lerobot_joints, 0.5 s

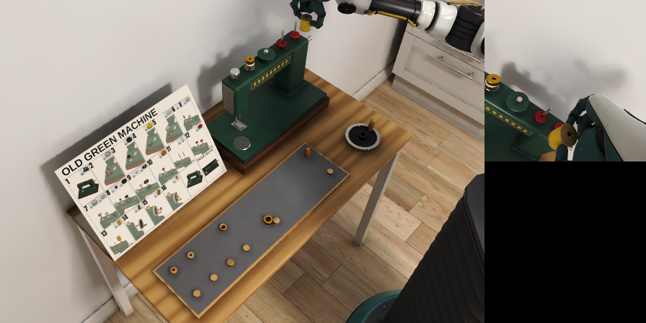R joints 14 70 84 44 -73 42, 435 -676 355, 0 0 -100, 69 -72 1, 16, tips 17 25 107, 18 67 108, 6 45 63, -10 42 57, -22 42 52. Torso joints 427. Base. Camera 619 471 1222, 0 -61 -80, -100 0 0
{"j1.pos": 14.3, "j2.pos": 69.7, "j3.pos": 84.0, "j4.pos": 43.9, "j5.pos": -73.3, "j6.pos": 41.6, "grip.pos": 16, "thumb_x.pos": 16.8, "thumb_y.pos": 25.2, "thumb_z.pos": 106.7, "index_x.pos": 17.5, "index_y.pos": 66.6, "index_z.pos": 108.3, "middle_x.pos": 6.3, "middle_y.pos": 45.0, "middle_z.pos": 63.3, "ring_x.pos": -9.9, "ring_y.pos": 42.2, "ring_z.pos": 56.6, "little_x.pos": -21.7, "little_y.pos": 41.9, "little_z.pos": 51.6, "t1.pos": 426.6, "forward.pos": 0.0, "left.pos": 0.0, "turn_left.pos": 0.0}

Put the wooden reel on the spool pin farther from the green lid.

{"j1.pos": 42.4, "j2.pos": 56.5, "j3.pos": 56.3, "j4.pos": 30.9, "j5.pos": -73.5, "j6.pos": 15.2, "grip.pos": 0, "thumb_x.pos": 17.1, "thumb_y.pos": 27.9, "thumb_z.pos": 105.5, "index_x.pos": 18.4, "index_y.pos": 60.9, "index_z.pos": 106.3, "middle_x.pos": 6.3, "middle_y.pos": 45.0, "middle_z.pos": 63.2, "ring_x.pos": -10.0, "ring_y.pos": 41.7, "ring_z.pos": 57.1, "little_x.pos": -21.2, "little_y.pos": 41.4, "little_z.pos": 51.9, "t1.pos": 426.6, "forward.pos": 0.2, "left.pos": 0.1, "turn_left.pos": 0.0}
